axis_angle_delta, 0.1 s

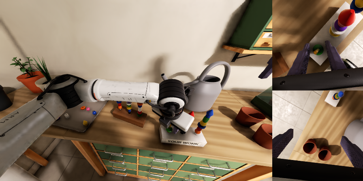R 392 -387 327, 0 0 -100, 94 34 0, 128. L 419 -121 71, 28 -24 -93, -65 -76 0, 41. Base. Head 6 35. Camera 158 9 448, 81 9 -57, 10 -99 0

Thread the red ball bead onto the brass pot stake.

right position: 0.0 0.0 0.0
left position: -0.4 0.5 0.6
base: 0.0 0.0 0.0
